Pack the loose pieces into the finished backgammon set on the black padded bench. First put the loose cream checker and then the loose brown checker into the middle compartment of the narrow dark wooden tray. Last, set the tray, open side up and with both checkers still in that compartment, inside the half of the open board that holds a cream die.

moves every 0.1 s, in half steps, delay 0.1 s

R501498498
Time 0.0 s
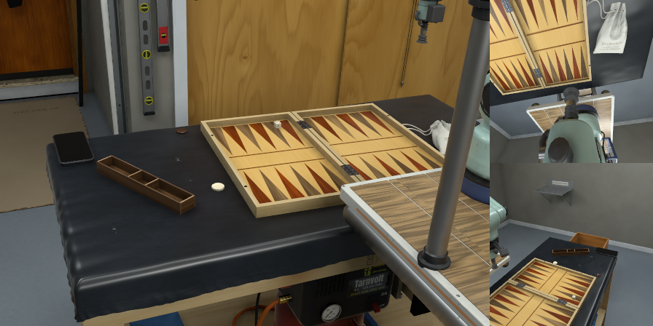C528 R599591579500600500593500536040e622489504

R491500495
R478506489500498500500
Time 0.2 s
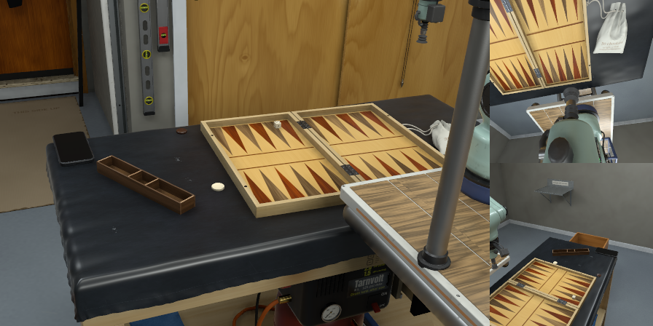C528 R599591579500600500593500536040e622489505

R456514479500494500500
R430524471500494500500
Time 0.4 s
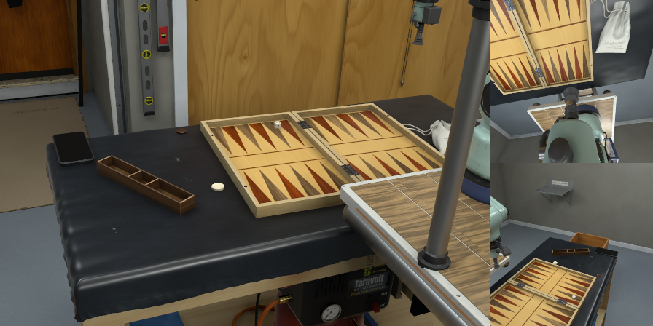C528 R596592578500600500593500537040e622489505

R412530465500494500500
R407534462500494500500
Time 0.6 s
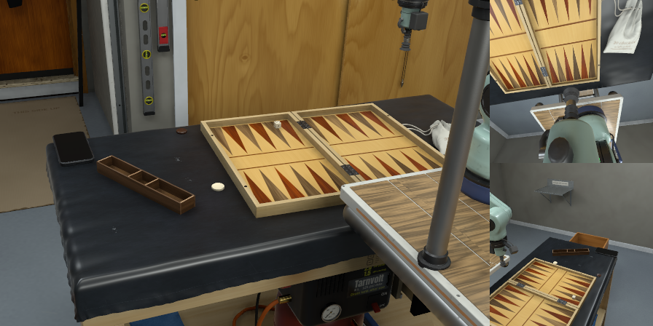C528 R587596575500600500592500539040e620489506

R405536461500494500500
R405538461499492502500
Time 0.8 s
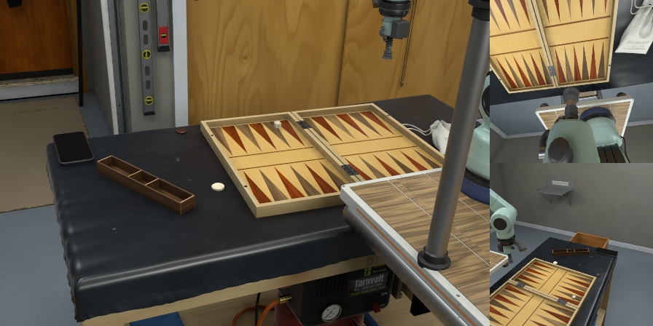C528 R576600571501600500591499541040e617490509

R405538461501492503500
R405538461501494503500
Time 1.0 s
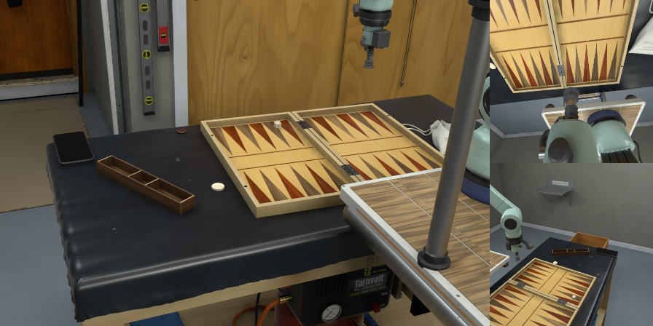C528 R566604567500600500590500544040e613491514

R405540461500494500500
R407542463500494500500
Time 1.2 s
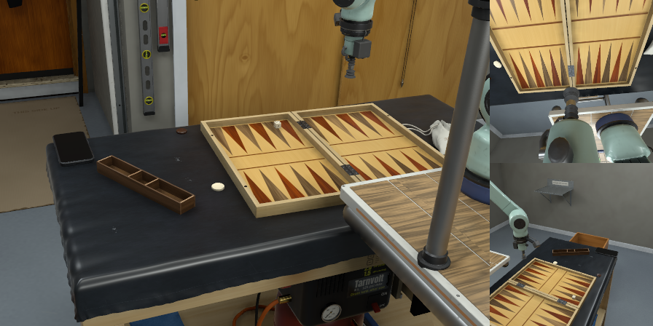C528 R555609562500600500589500546040e607492518

R407544462499494502500
R407544462499492502500
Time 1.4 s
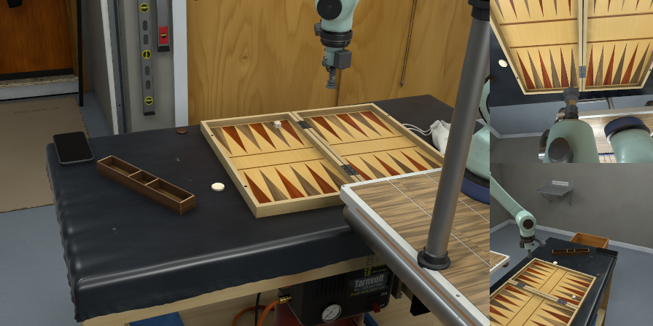C528 R544614559501600500588499548040e600494522

R409544462499492502500
R411546465501494503500
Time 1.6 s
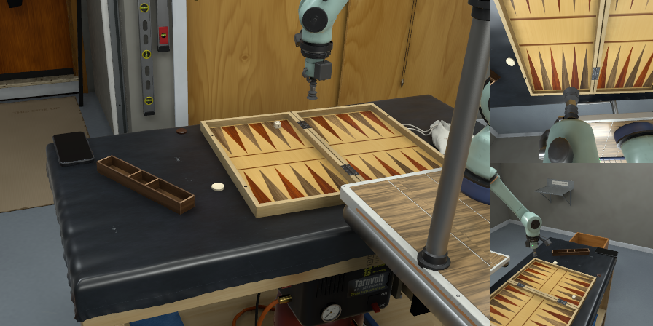C528 R534619554501600500586500551040e592497526

R411546465502494501500
R411548463500494500500
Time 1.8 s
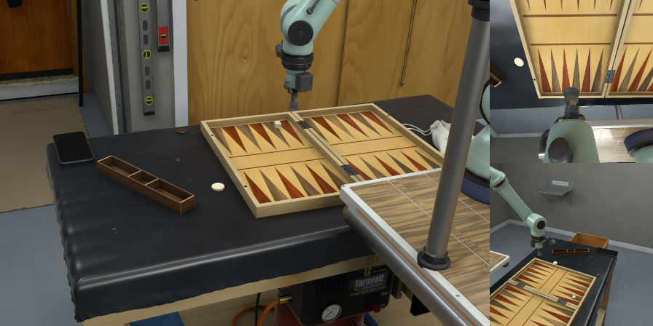C528 R524624551500600500585500553040e583501528

R413550463499494502500
R412552465499494502500
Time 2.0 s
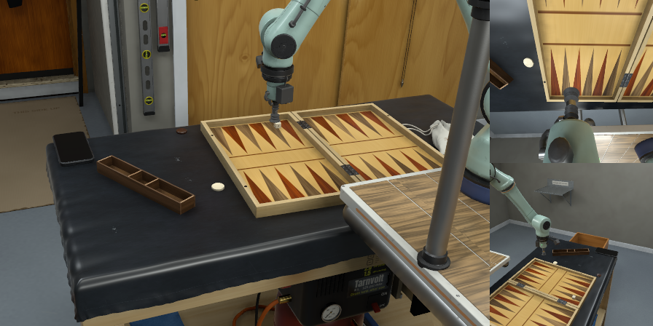C528 R514630547501600500584499555040e574506529

R414554466499492502500
R417558465500492500500
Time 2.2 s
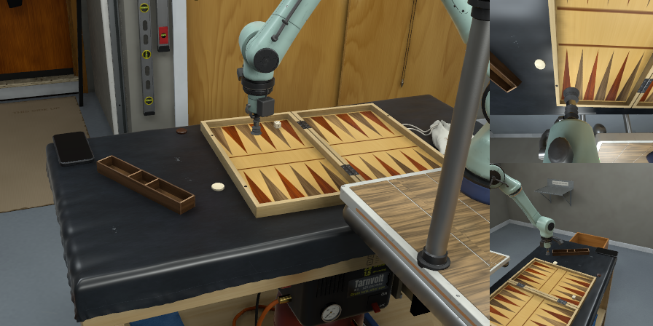C528 R504636543501600500582500557040e565512529

R424558469502494501500
R435554473501494503500
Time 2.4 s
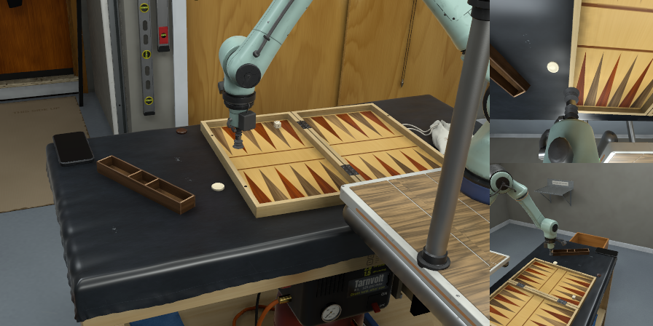C528 R495643539501600500581499559040e557519529

R452542478499494502500
R471530486499496502500
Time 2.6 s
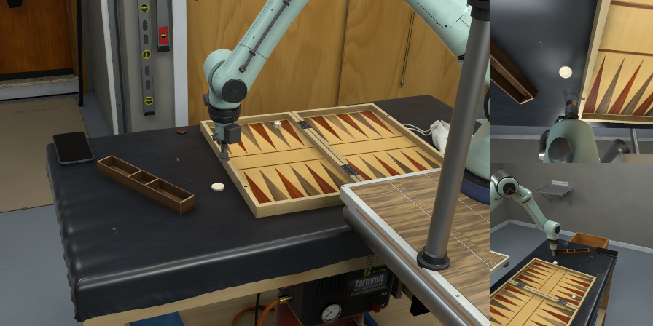C528 R488649537501600500579500561040e550526528

R487514494
R497502497500498500500
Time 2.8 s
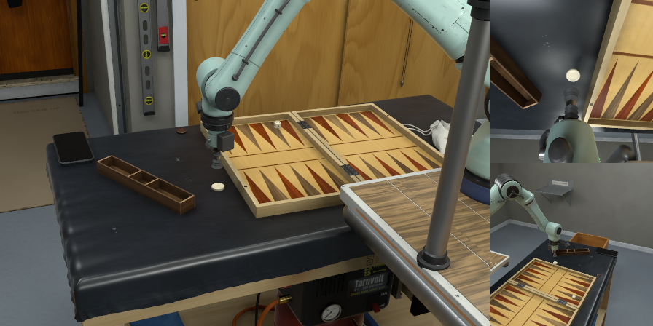C528 R485652536500600500578500562040e547530528

hold
hold
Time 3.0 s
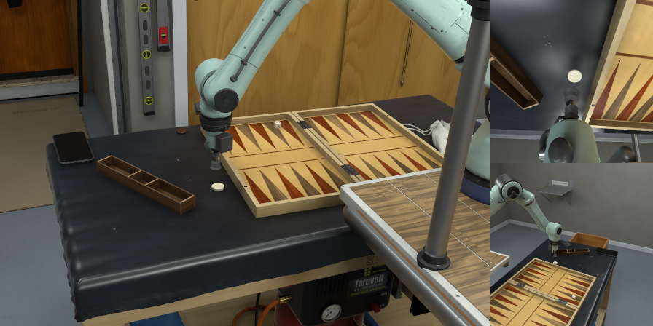C528 R485652536501600500578500563040e546530528

R503498499
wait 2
R505496497
hold
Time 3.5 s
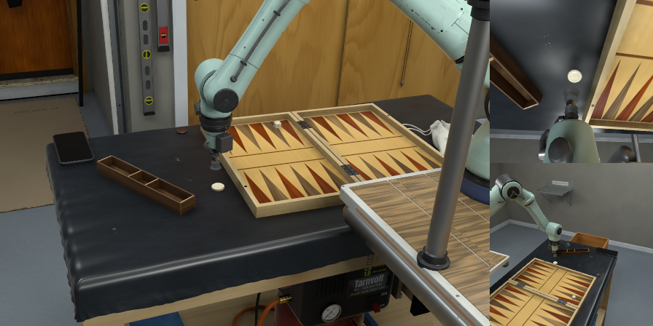C528 R485652536501600500578500563040e546530528

R503496499
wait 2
R503514503
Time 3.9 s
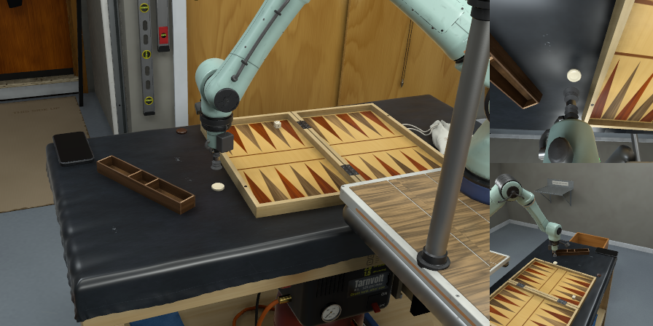C528 R485652535501600500578500563040e546530528

R506532506
R507542504e485524508
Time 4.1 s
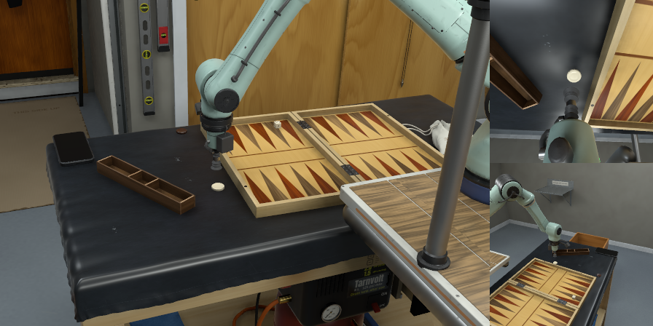C528 R485653536501600500578500563040e546531528

R505544504e481528506
R504540501e483526501
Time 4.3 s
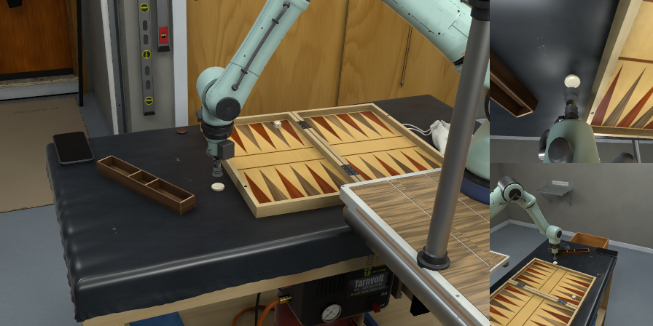C528 R486658537501600500578500563040e544534529

R503530499501500503460e486520498
R501518498e492512499
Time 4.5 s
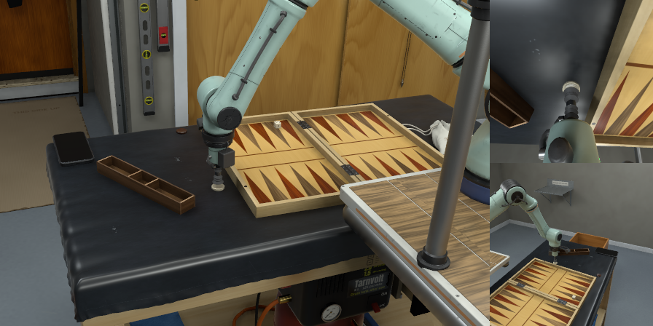C528 R486663537501600500578500563040e542537529

R500506500500500500500e496506501
hold
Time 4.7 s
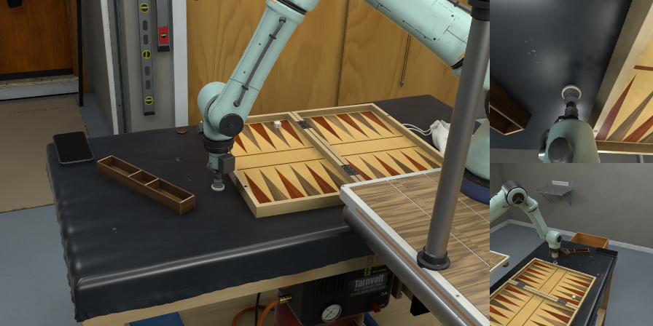C528 R486665537500600500578500563040e541538529

R503498499
R503492499
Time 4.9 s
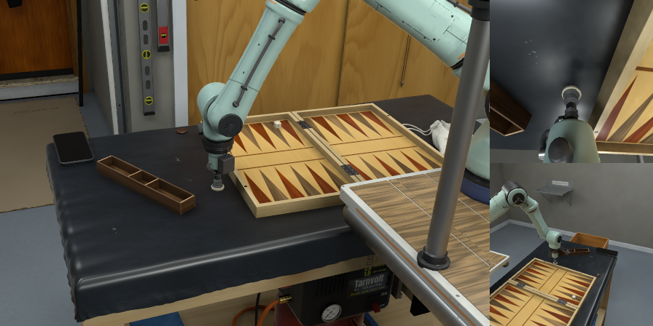C528 R486665537500600500578500563000e540538529

R503482499
R502460501
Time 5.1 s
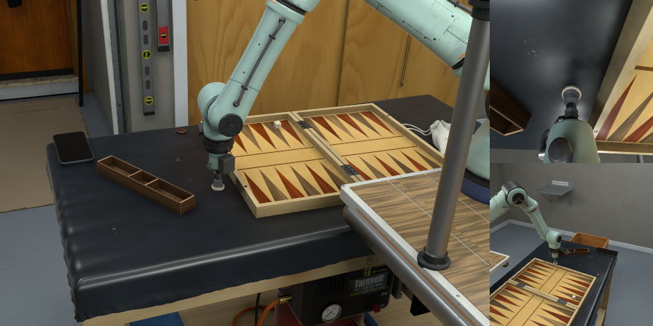C528 R486665537500600500578500563000e541538529

R496442499
R478442497
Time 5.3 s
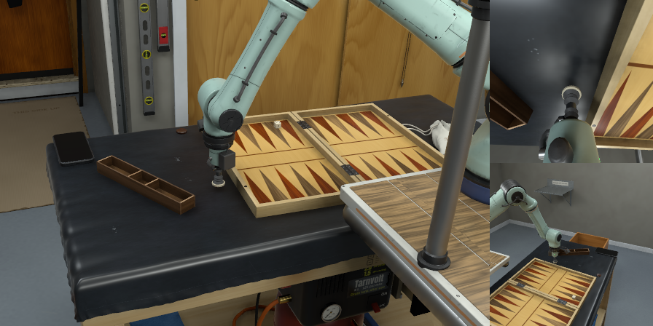C528 R486661537500600500578500563000e542535529

R461452496
R463472496
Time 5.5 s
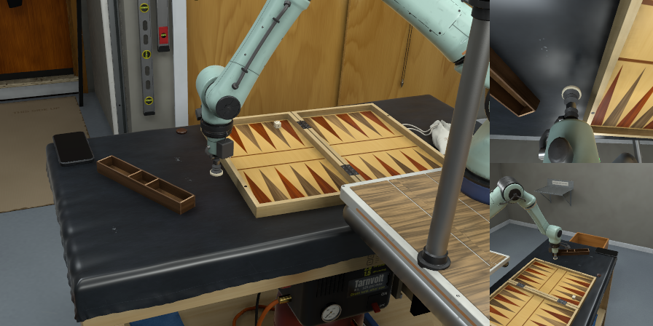C528 R484654537500600500578500563000e545533529

R472486497
R484494497
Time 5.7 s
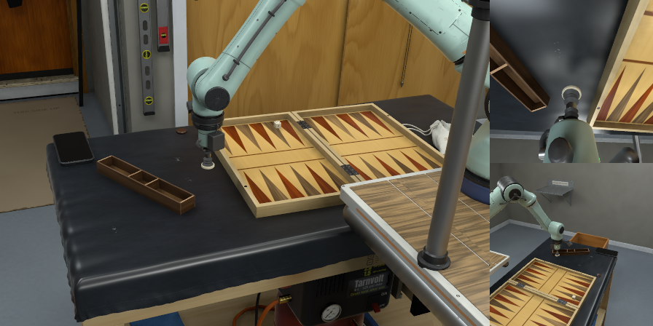C528 R480651536500600500578500563000e544533529

hold
hold
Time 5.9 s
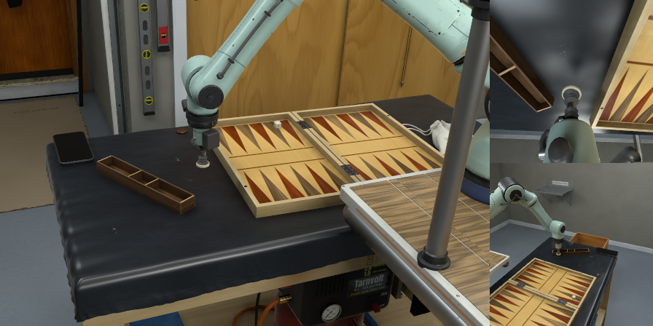C528 R477651536500600500578500563000e544534529

hold
R490494499
R473490498
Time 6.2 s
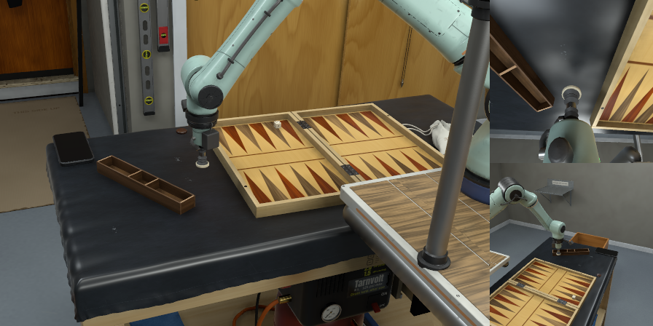C528 R477651536500600500578500563000e544534529

R451486497
R430482494
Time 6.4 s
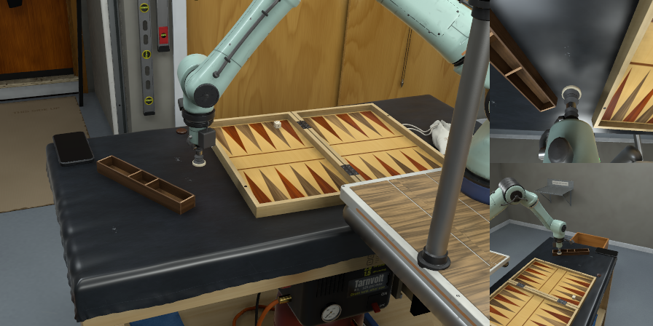C528 R475650536500600500578500563000e543535529

R416486494
R410492494
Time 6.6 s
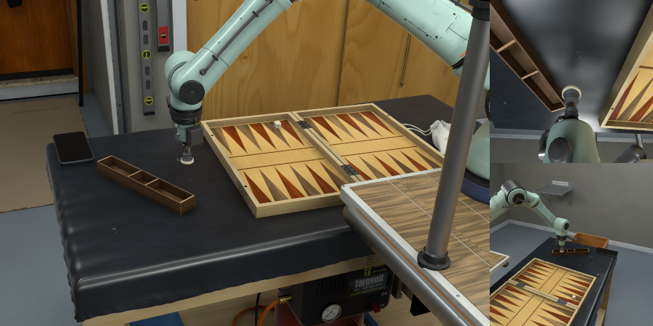C528 R467648536500600500578500563000e540539529

R420504495
R436514496
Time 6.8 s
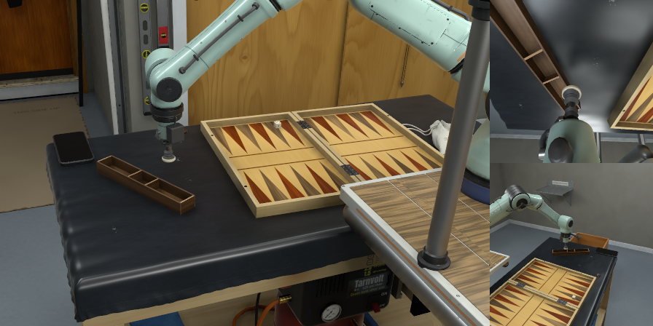C528 R457647535501600500578500563000e536546528

R458516495
R478514497
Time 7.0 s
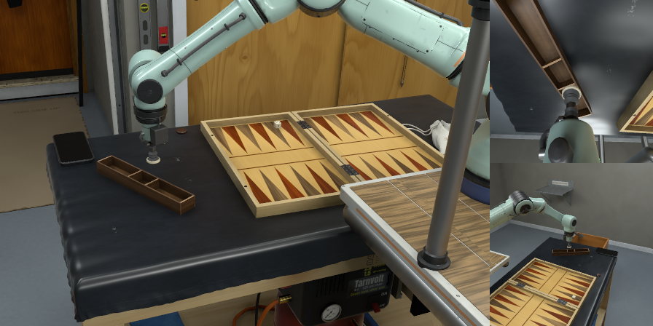C528 R449649535501600500578500563000e532554527

hold
R498500499
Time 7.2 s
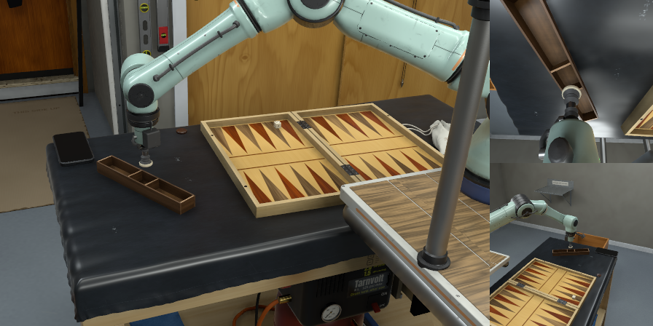C528 R447651535500600500578500563000e530557527

R501498498
hold
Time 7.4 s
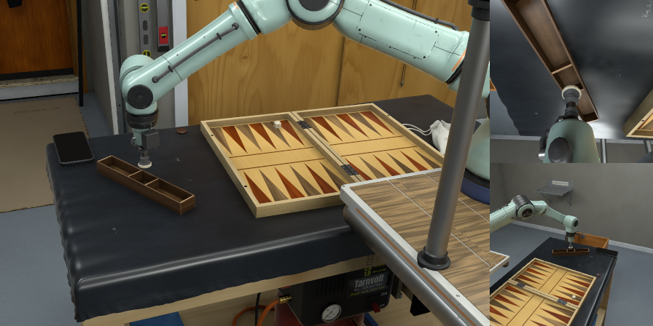C528 R446651535500600500578500563000e530558527

hold
hold
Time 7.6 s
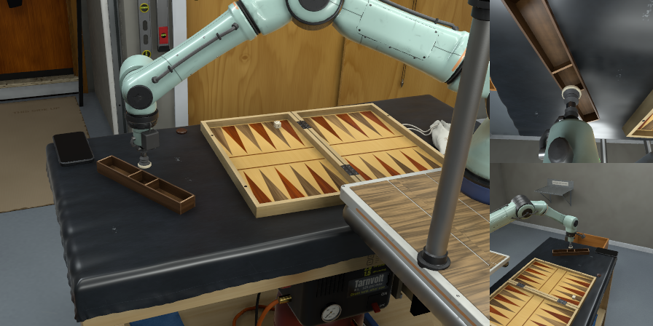C528 R446651535500600500578500563000e530558527

R498516499
R494536498
R494548498
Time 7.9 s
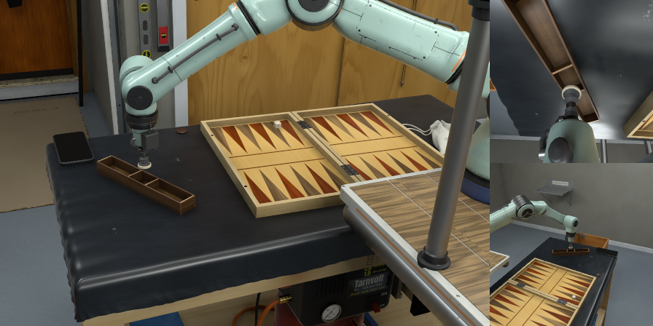C528 R446652535500600500578500563000e529559526

R496548499e490536505
R500540500
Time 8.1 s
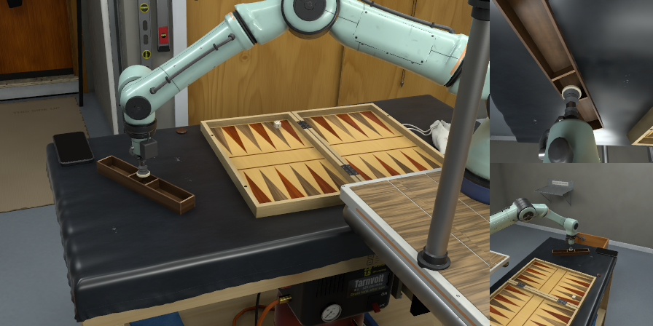C528 R445658534500600500578500563000e528563526

R502528501500500500530
R501514498
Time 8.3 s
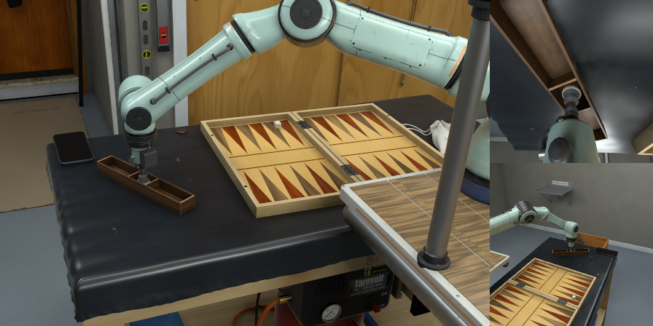C528 R445663535500600500578500563000e527567527

hold
hold
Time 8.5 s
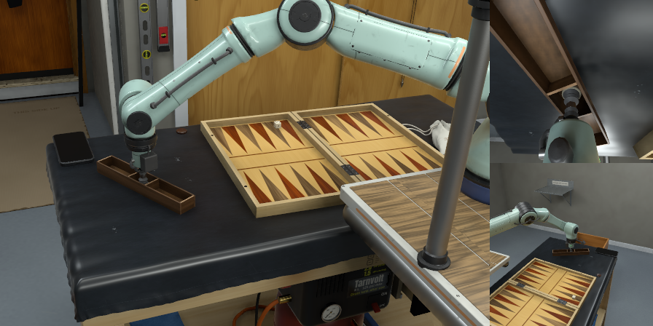C528 R445664535500600500578500563040e527568527

hold
hold
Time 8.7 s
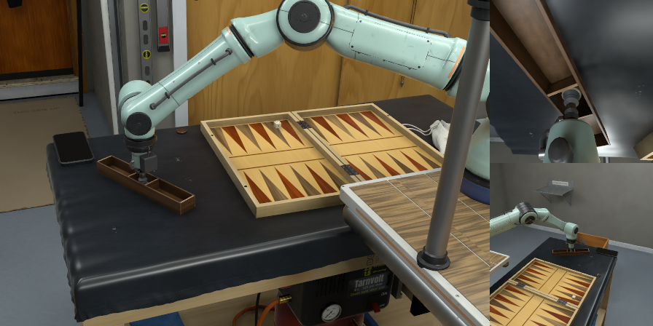C528 R445664534500600500578500563040e527568527

R503484499
R504468501
R506448515
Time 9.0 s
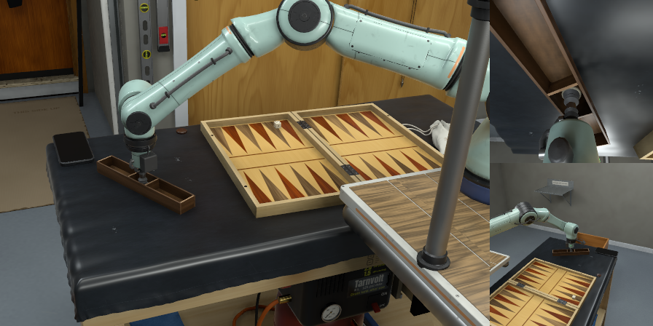C528 R445663534500600500578500563040e527567527

R508436532
R514444561
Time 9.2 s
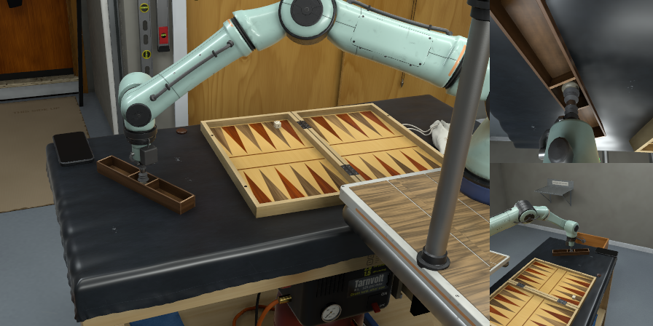C528 R445658536500600500578500563040e528564528

R518458588
R521472604
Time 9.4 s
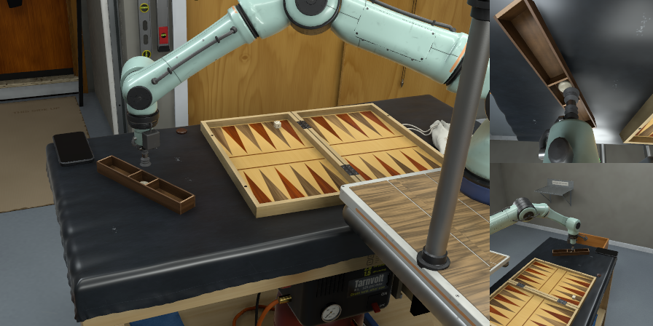C528 R446652542500600500578500563040e530560531

R522480606
R522488606
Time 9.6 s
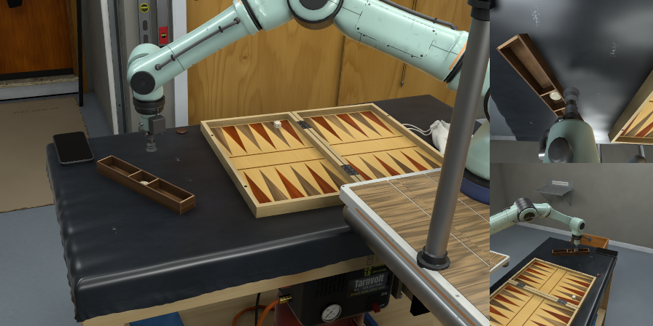C528 R448649554500600500578500563040e532559536

R522492606
R522496606
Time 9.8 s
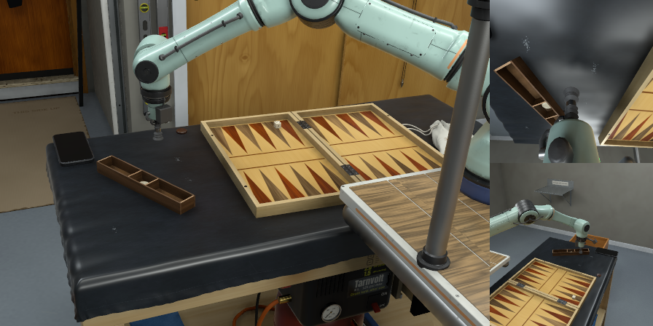C528 R450648566500600500578500563040e534561542

R520500605
R520504607
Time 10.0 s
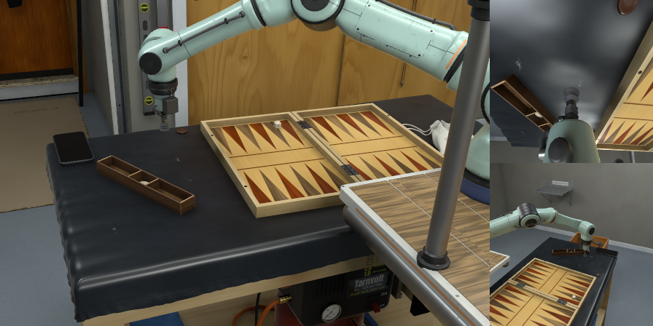C528 R453648578500600499578500563040e536564547

R522508606
R520510593
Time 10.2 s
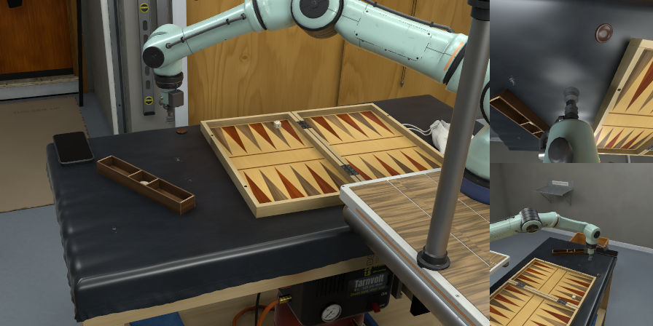C528 R455649590500600499578500563040e537570552

R516514581
R513514557
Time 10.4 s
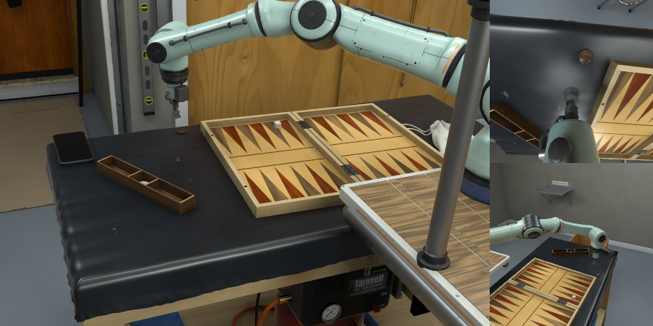C528 R457650601500600499578500563040e537577555

R508510532
R504502514
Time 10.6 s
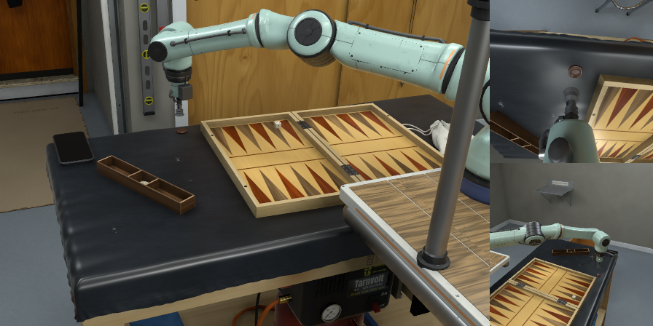C528 R458652608500600499578500563040e536586556

hold
hold
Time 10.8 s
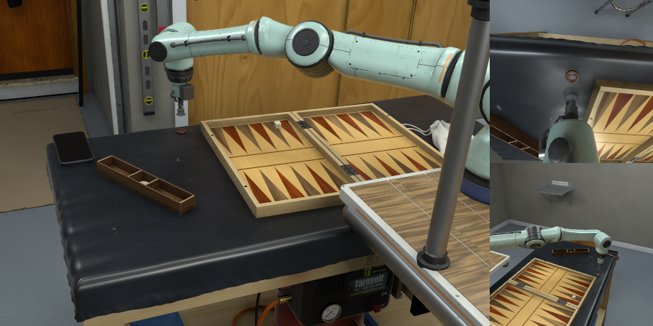C528 R459653610500600499578500563040e535590555

hold
hold
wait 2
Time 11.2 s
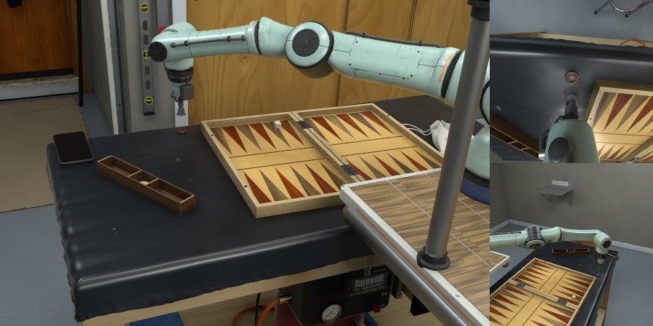C528 R459653610500600500578500563040e535590555

R501496496
hold
hold
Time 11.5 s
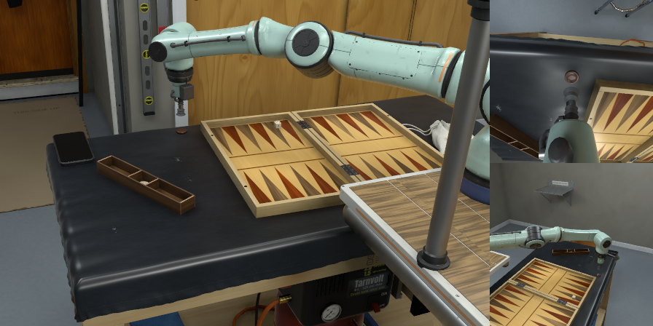C528 R459652609500600500578500563040e535590555

hold
R502514501e501512503
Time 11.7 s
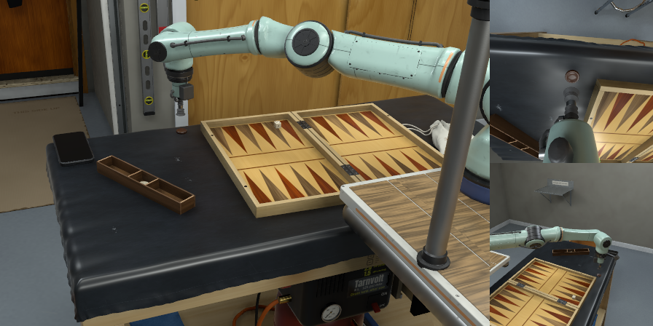C528 R458652609500600500578500563040e535590555

R501530503e497536495
R501540503e496548492
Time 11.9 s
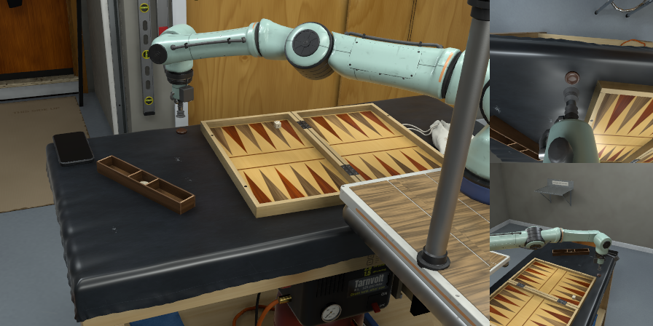C528 R458655609500600500578500563040e535591555

R502542501e501538503
R502538501e507528511
